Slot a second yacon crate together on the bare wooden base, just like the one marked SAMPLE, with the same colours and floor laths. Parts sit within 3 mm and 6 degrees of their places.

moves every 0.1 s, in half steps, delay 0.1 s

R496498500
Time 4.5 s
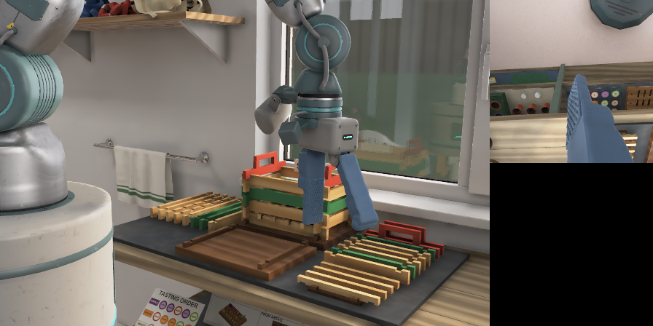C510 R525557441499600500446500584090e463421447

B503502500
B511506500
B523511500
B534517500
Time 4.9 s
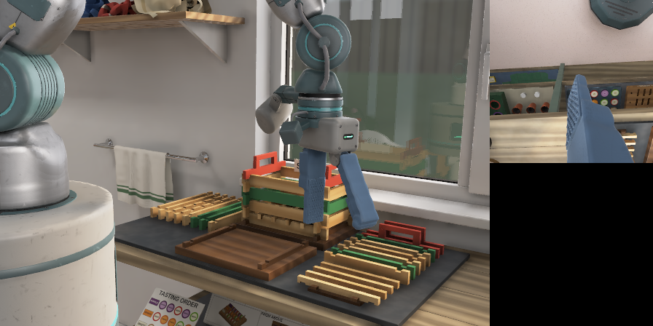C510 R527557445500600500446499584090e466421451

R502498506 B544522500
B551526500
B556529500
B559531500
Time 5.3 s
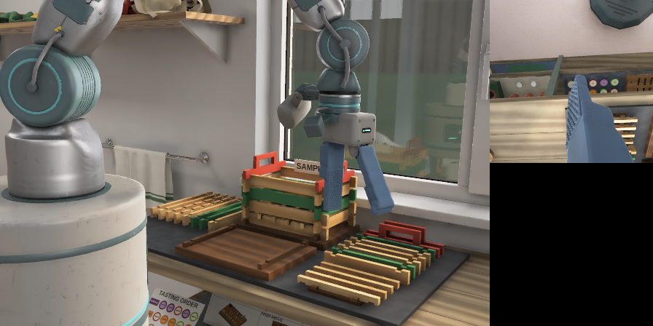C510 R539557465499600500446500584090e477421471

B560531500
B558530500
B554527500
B547524500
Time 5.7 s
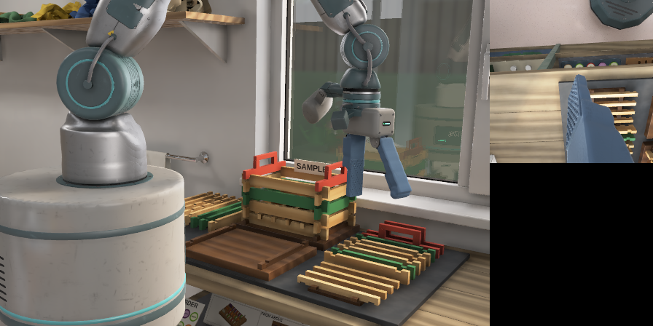C510 R552557488499600500446500584090e490421494

B538519500
B527514500
B516508500
hold
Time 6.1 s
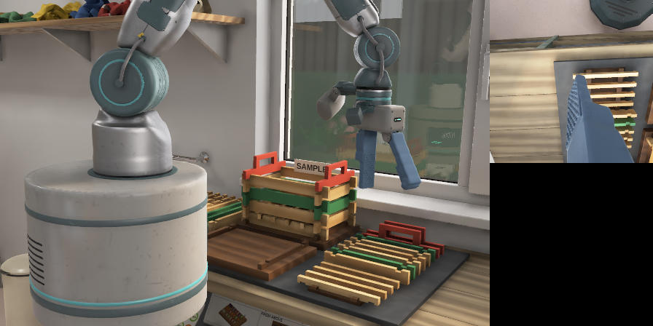C510 R559557500499600500446500584090e497420505

hold
hold
hold
hold
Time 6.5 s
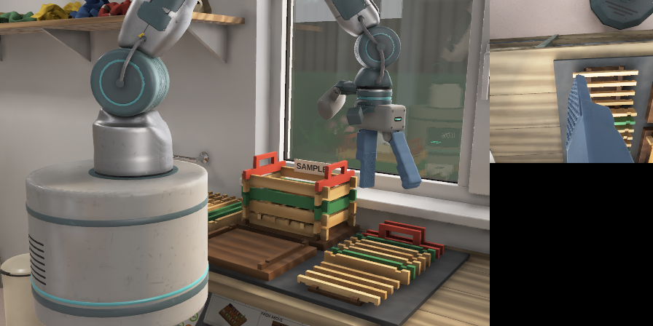C510 R559557500499600500446499584090e497421506

hold
hold
hold
R498500500
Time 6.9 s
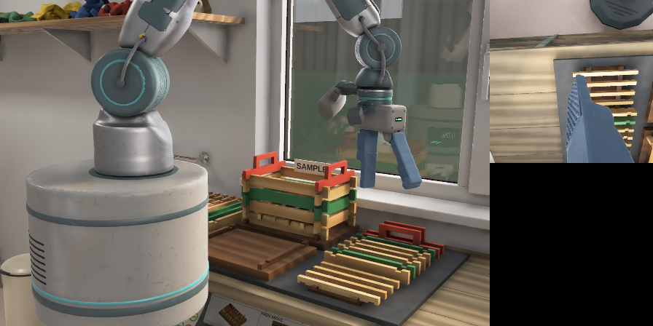C510 R559557500499600500446500584090e497421506

R498508502e504512500
R498518502e502524500
R496530502e500536500
R496540500e504544500
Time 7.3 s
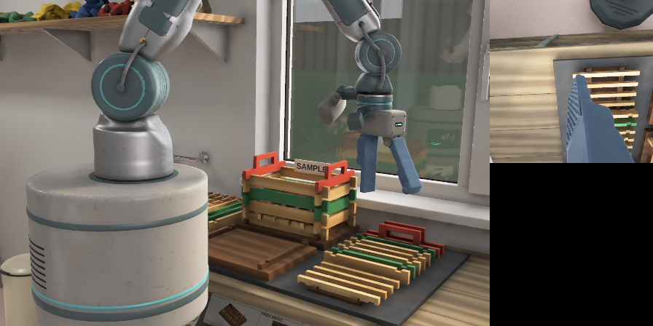C510 R559561500499600500446499584090e497425506

R496552500e510550498
R496550500e510550500
R498544502e504546500
R496538502e502544500
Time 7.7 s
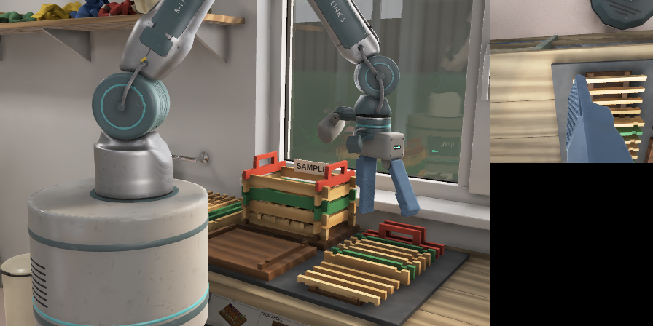C510 R559572500499600500446499584090e498434506

R496540500e504544500
R496538500e502544500
R498540500e502546500
R498540502e502546500
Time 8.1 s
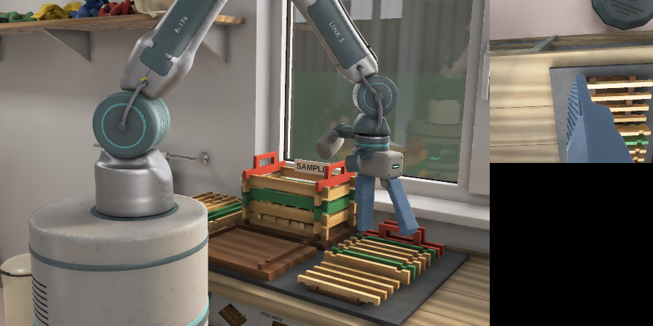C510 R559581500499600500446499584090e498443506

R498542502e504546500
R498542500e504544500
R496540500e502544500
R496540500e502544500
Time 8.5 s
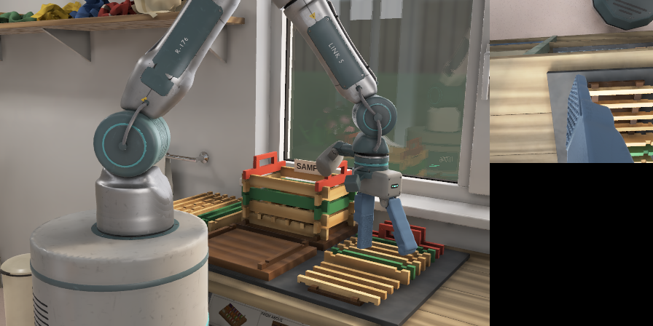C510 R559589500499600500446500584090e499450506

R496540502e502544500
R498540502e502544500
R498538500e502544500
R498534500e498542500
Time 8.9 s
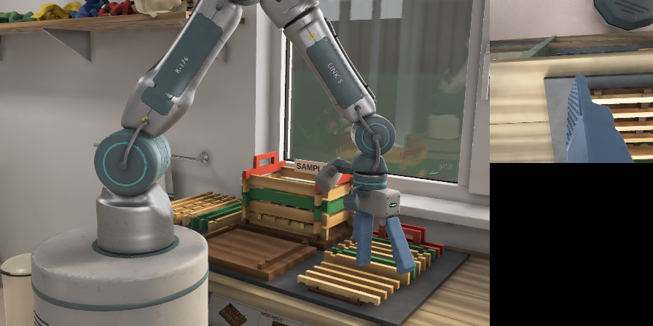C510 R559598500499600500446499584090e499459506

R498526500e492540502
R498516502e496526502
hold
R498498500
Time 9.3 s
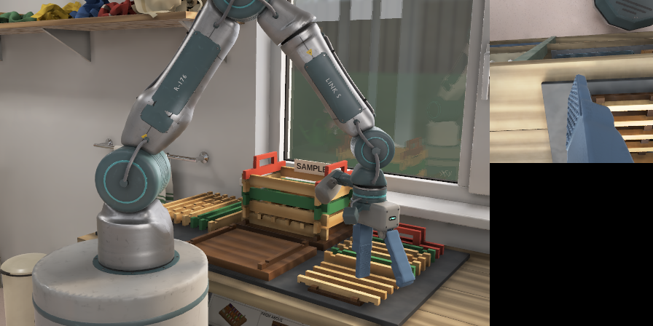C510 R559603500499600500446500584090e497466506

hold
hold
hold
R481498531500502500460
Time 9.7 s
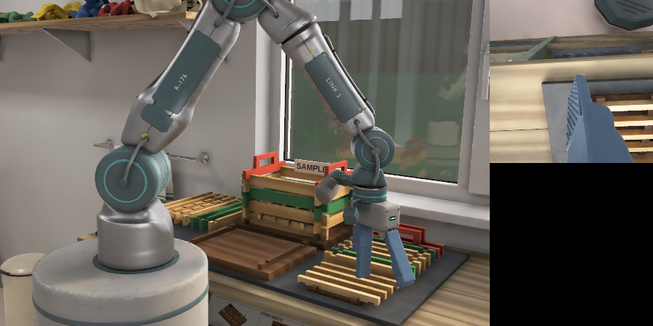C510 R559603500499600500446499584090e497466506

R465498564500504500460
R452498590500504500460
R447500596500504500460
R445500598500506500466
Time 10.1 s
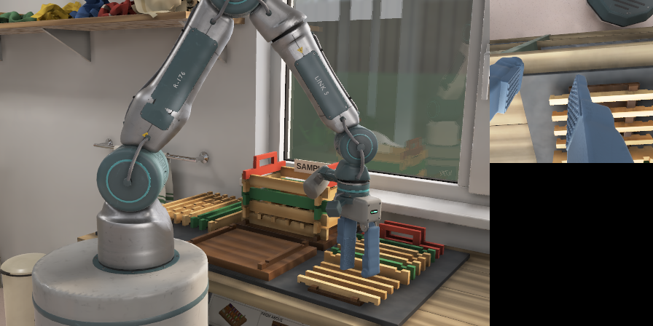C510 R551603516499600499449500586034e493463513

R445498600502506500500
R447498602502504500500
R447498602502504500500
R447498602502504500500
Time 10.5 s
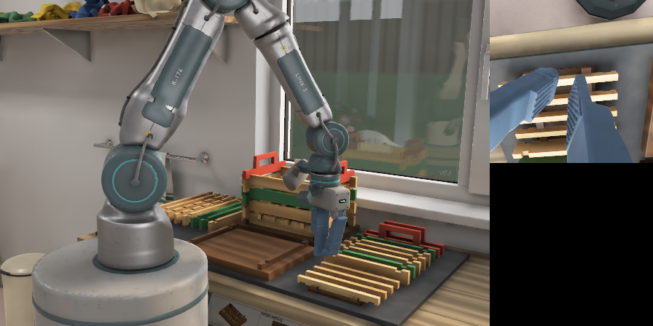C510 R540603536500600499452501588015e487461522

R447498600502504500500
R447498600
R447500602504502500500
R449498602
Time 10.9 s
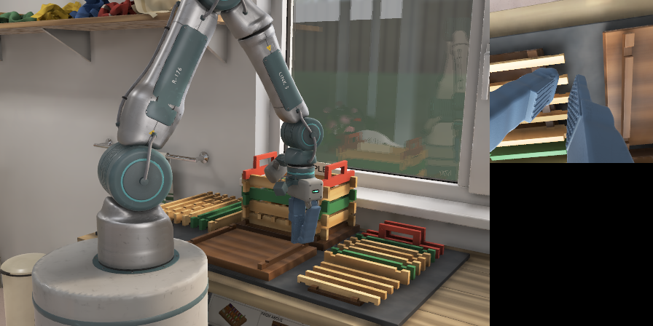C510 R530603557500600499454501589015e482460531

R449498602502502502500
R449498602
R449498602
R451496602
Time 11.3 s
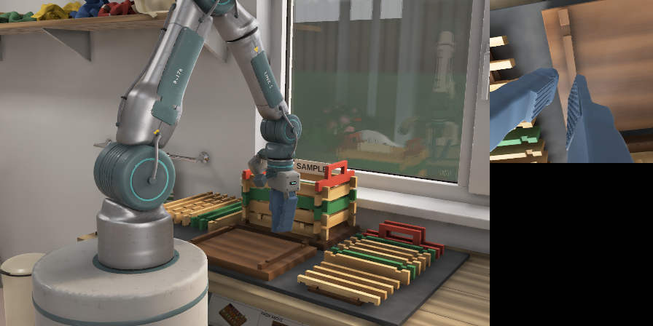C510 R521603575500600498455501589015e479461538

R451496602504498500500
R451496602504496500500
R451496602
R453496602502494502500
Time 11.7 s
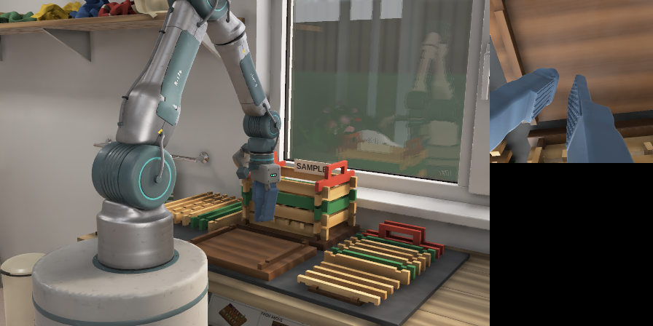C510 R510603598500600499454501589015e474464550

R453496602502494502500
R453496600502492502500
R453496598502492502500
R455496598502492500500
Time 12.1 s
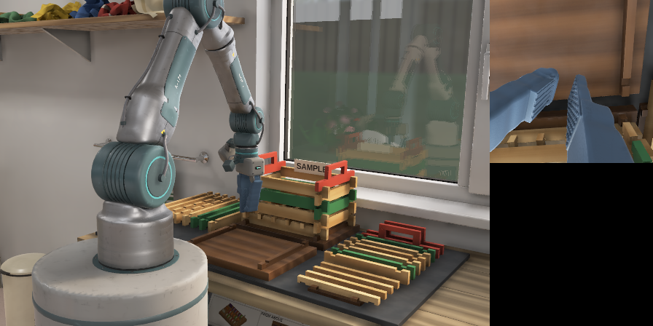C510 R500602619500600499449501586015e470469561

R455498598504490500500
R453498598504488500500
R455498598502488502500
R455500598502488502500
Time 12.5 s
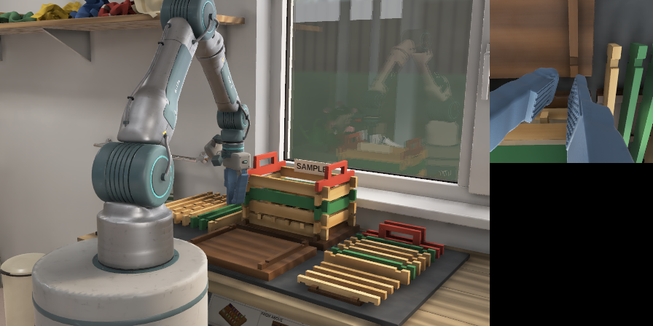C510 R491602640500600499443501582015e467475572

R457502598502486500500
R457504598502484500500
R459508600502484500500
R459512600502482500500
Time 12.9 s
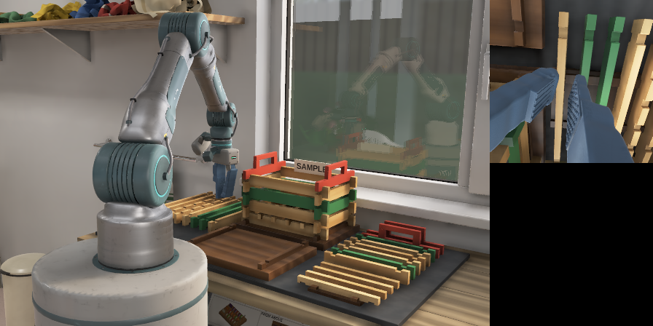C510 R483604658500600499435501576015e464482581

R459514600504482500500
R461516598504482502500
R463518596502484502500
R464522590502486500500
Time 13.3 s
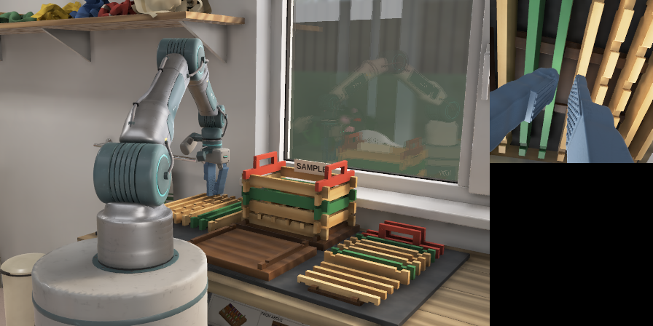C510 R474608682499600499425500567015e460502597

R468524579502488500500
R480524545504492500500
R495522516
R502510498
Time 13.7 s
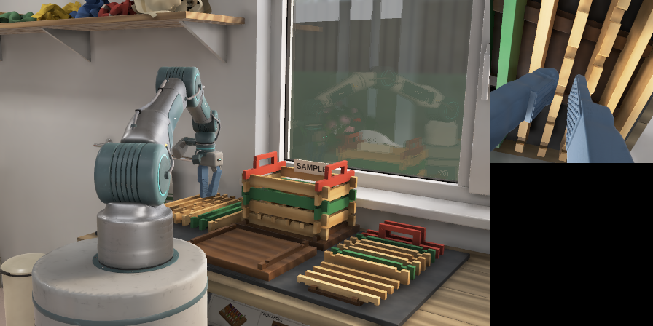C510 R469613693500600500422500562015e457515604

hold
hold
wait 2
R498496494
R498494494
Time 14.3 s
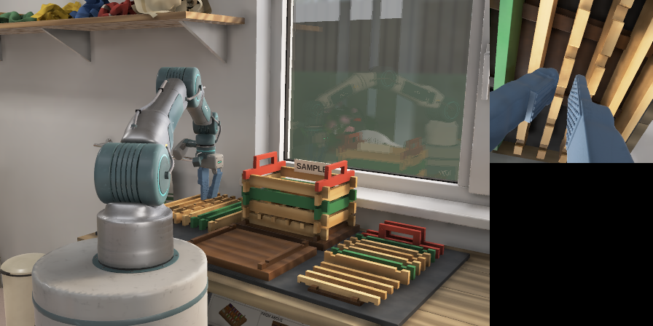C510 R470614693500600501422499562015e458514604

hold
hold
hold
R496504492
R493512488498500502500
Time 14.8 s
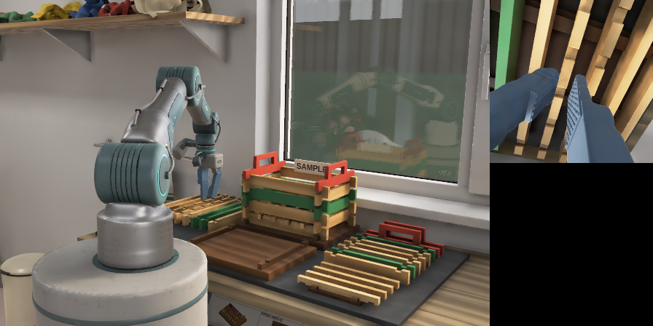C510 R469614692500600501422499562015e457514604

R494514490
R498516494
R500526496
R498536496
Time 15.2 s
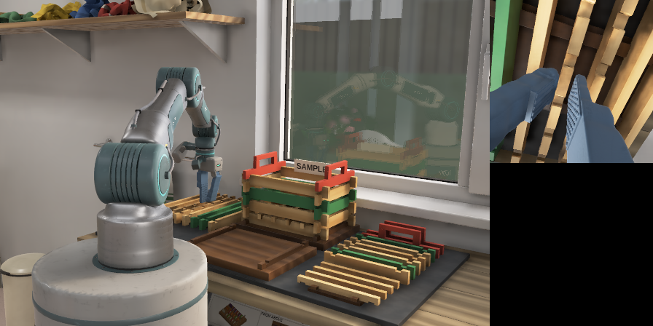C510 R469617691499600499422499562015e457515604

R500532496
R502516496
R502504496
hold
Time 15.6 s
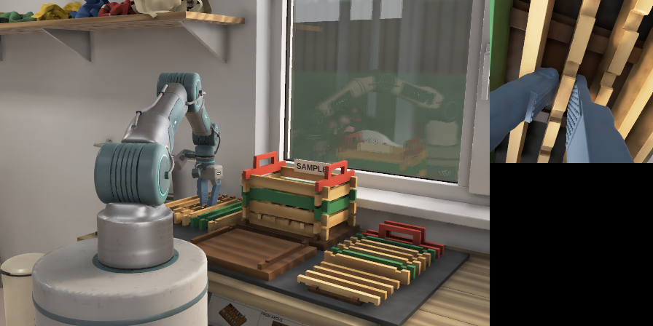C510 R469623691499600499422499562015e458518605

hold
R500496496502500500485
hold
R500496496500500500500
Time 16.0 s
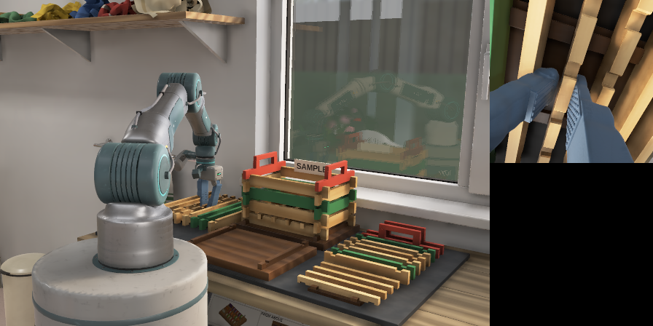C510 R469624691499600500422499562015e458517605

hold
hold
hold
hold
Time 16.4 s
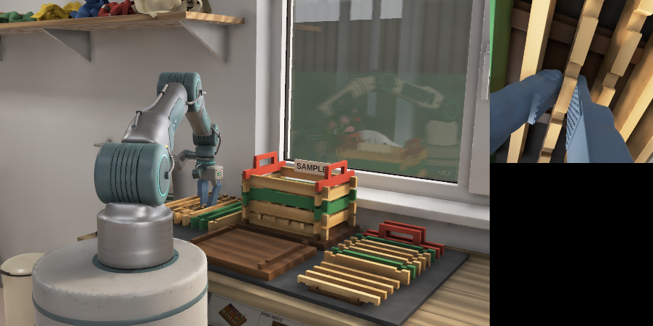C510 R469624691499600500422499562011e458518605

hold
R498462498
R500428494
R503410482502492500500
R508422462500484500500
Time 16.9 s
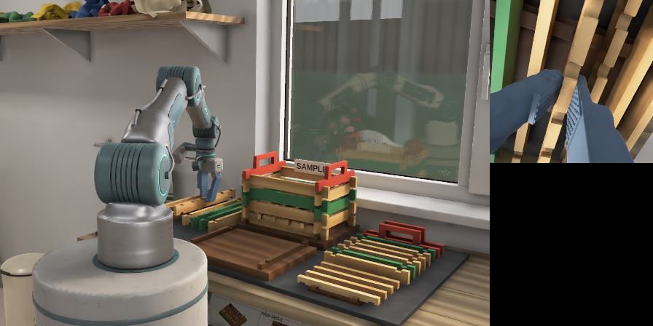C510 R469613690499600500420499561011e458510602

R511432446500476500500
R515438437498472500500
R517444427498468500500
R520452419498466500500
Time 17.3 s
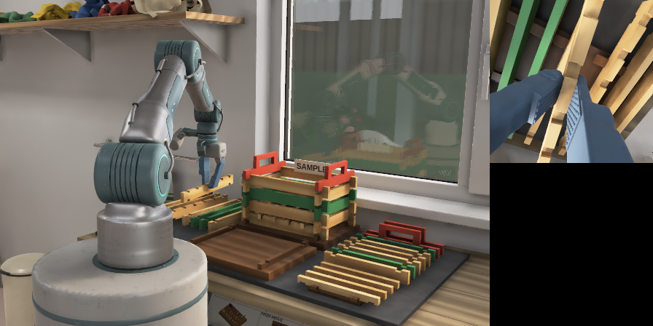C510 R472602680499600501412499547011e458498595

R522460413500464500500
R526466411498462500500
R528472411498462500500
R530480411498462498500
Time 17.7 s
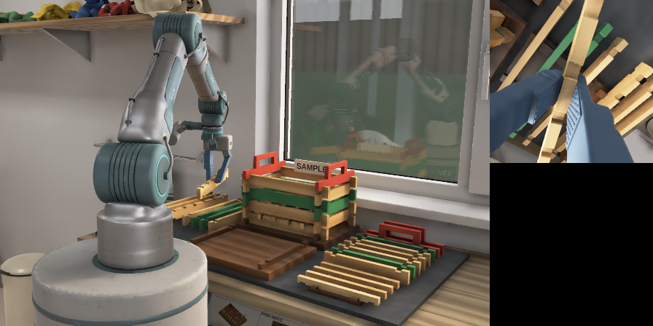C510 R478594660499600501402498518011e460480580

R532486411498462498500
R536492414498462500500
R540498418498462500500
R546506422498462500500
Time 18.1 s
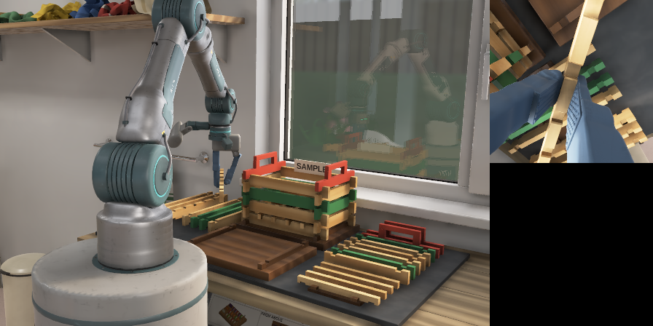C510 R485592643499600501400499490011e463472569

R549512426498462498500
R553518430500462498500
R555522432500462500500
R557526435500462500500
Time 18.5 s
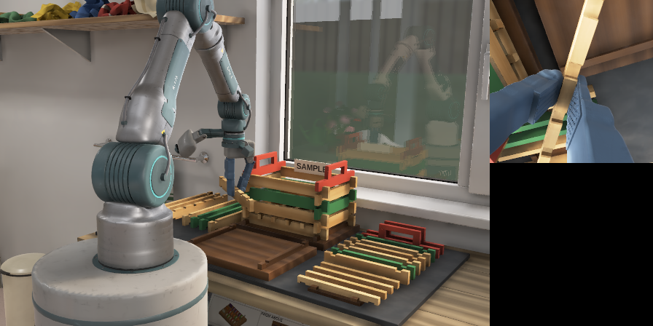C510 R496596629499600501407499463011e468469563

R557530441498462498500
R555534446500460498500
R552534452500460498500
R548534456500462498500
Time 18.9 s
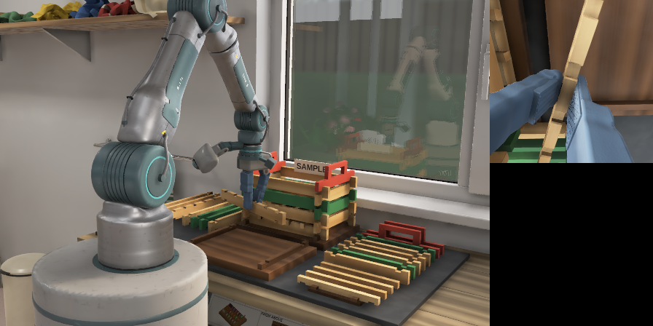C510 R508604618499600501421499438011e475470561

R538534466498464498500
R529534473498466498500
R517530485500478498500
R506526492
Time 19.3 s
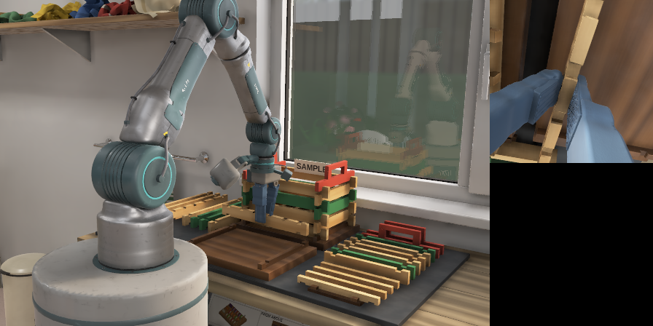C510 R514611613499600500437500422011e480473562

R498514496500498500500
hold
hold
hold
R500506498
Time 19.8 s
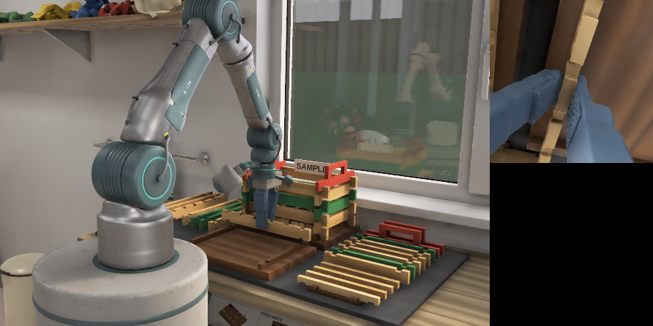C510 R514613613499600500438499421011e481474563

R500516498498500498500
R500522496
R500518498
R500516496
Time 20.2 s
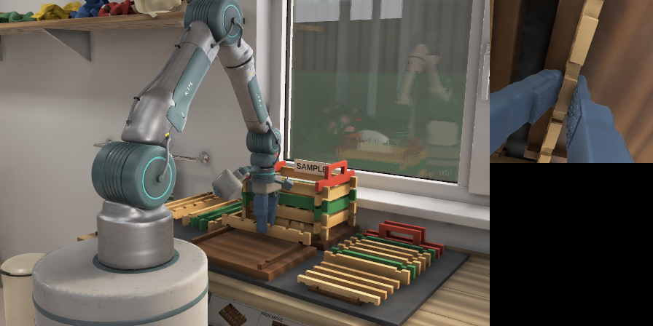C510 R514617613500600499438499421011e482476565

R500512496
R500506498
hold
hold
hold
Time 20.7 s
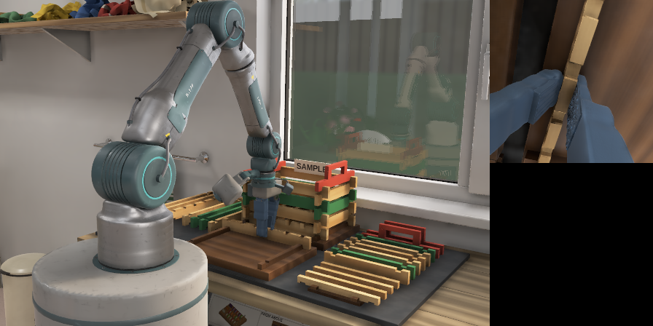C510 R514619613500600499438499421011e483477567

R498498496500500500510
R496496494500500500509
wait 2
R500498498
hold
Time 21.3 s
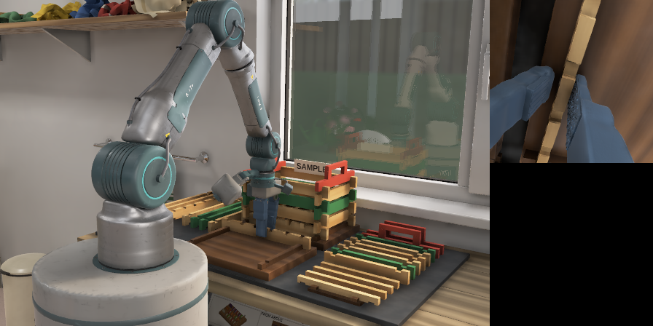C510 R514619612500600499438499421020e483477567

hold
hold
R498468498
R496442500500502500500
R486434505502508500500
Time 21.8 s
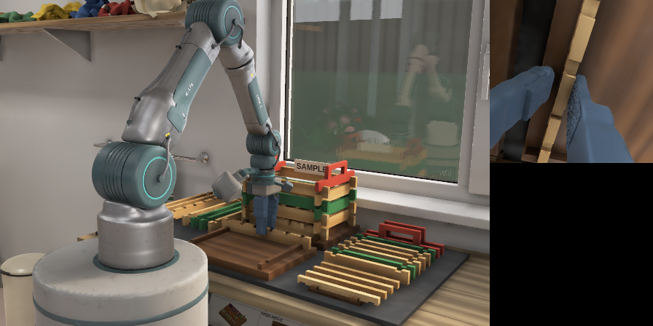C510 R514614613500600499438499422020e481474564

R473446513502514502500
R461456524502522502500
R450462534502528502500
R440470543502534502500
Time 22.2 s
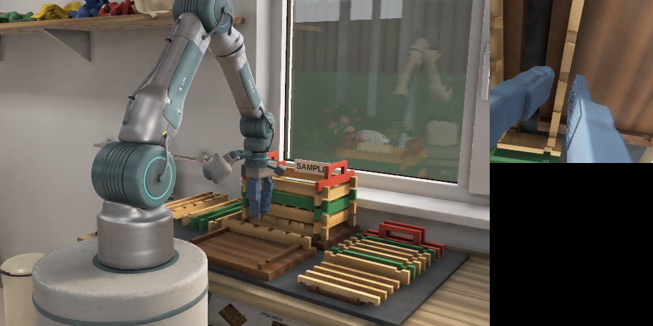C510 R506604617499600500427499432020e474470561

R436476549504536504500
R431480557506538504500
R431484563506538502500
R431488571506538502500
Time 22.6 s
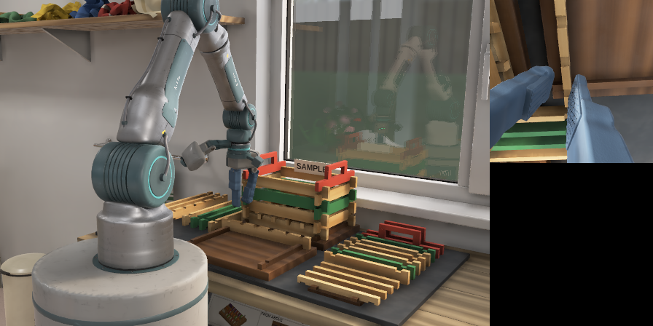C510 R493601629498600503411500454020e467469564

R434492577506538502500
R440498583506538504500
R444500587506538504500
R450502594506538502500
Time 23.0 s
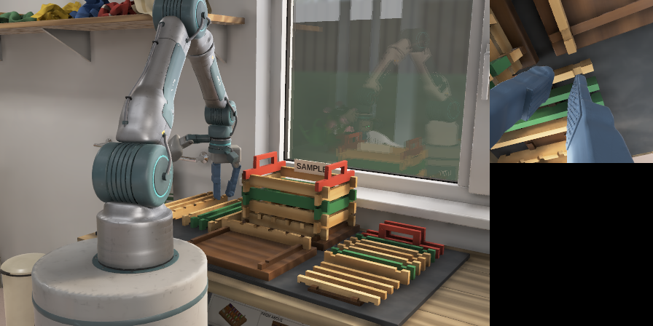C510 R480600647498600506402499480020e462474572

R453504596506538500500
R457508596506538500500
R461508596508538500500
R466510594508538500500
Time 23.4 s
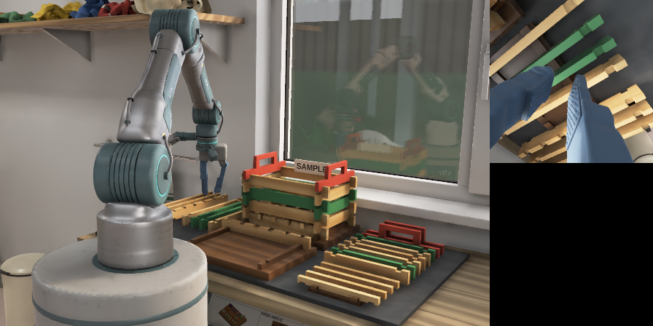C510 R472602664500600508400500505020e458480581

R470512591508538500500
R474514587506538500500
R478514581506538498500
R481516571506538498500
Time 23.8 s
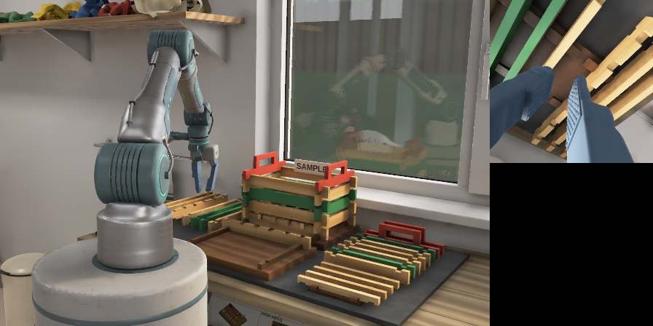C510 R465605685504599511406500535020e454496594

R483518561508538498500
R488520549508538498500
R492520538506536498500
R497522520504522498500
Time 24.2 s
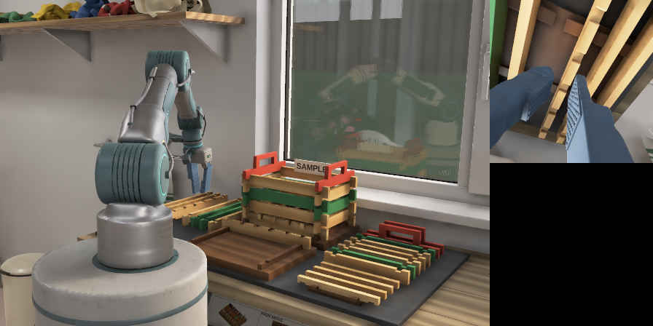C510 R462609696508599513418499557020e451504600

R498522506
R500512498
hold
hold
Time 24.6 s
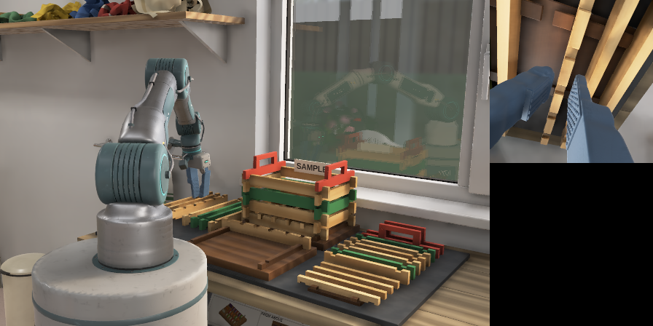C510 R462613698509599513422499562020e451509602

hold
R498510496
R498524496
R498542498
R500544498
